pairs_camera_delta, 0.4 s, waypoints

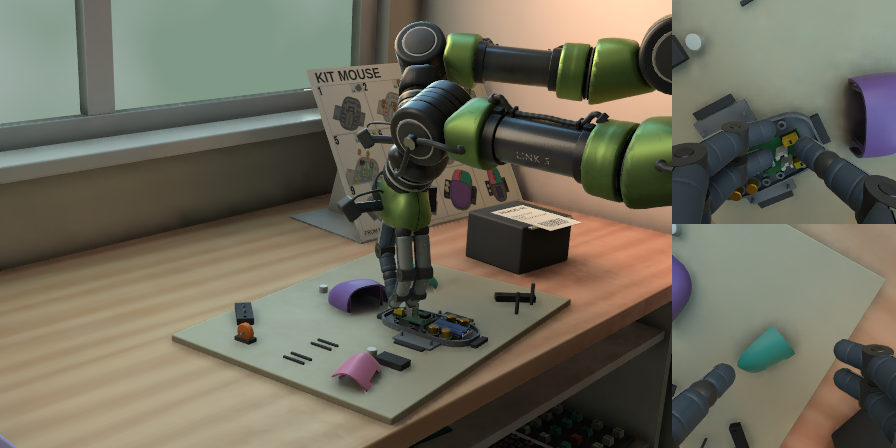R 109 -5 1309, -3 96 29, 11 -28 95, 71, tips 0 -44 146, 12 43 146, -12 43 147. L 77 84 1139, -3 96 28, -35 -27 90, 13, tips 0 16 146, 12 -14 146, -12 -15 147. Base. Camera 457, 3 -96 -29

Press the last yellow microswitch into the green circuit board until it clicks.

R: position x=+0 y=+0 z=+0 grip=+1 thumb thumb_x=+0 thumb_y=+0 thumb_z=+0 index index_x=+0 index_y=+0 index_z=+0 middle middle_x=+0 middle_y=+0 middle_z=+0 | L: position x=+8 y=+1 z=-7 rotation rx=-2.6 ry=-2.2 rz=+7.2 grip=-1 thumb thumb_x=+0 thumb_y=+0 thumb_z=+0 index index_x=+0 index_y=+0 index_z=+0 middle middle_x=+0 middle_y=-1 middle_z=+0 | base forward=+0 left=+0 turn_left=+0.0
